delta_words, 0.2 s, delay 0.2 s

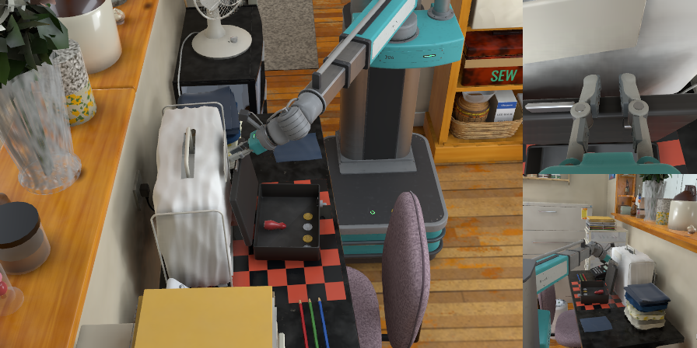R -138 1190 1369, -84 54 5, 7 1 100, 16. Camera 1431, -4 68 73, 100 5 0

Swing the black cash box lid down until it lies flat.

R right 69 down 1 near 4 tipright 1
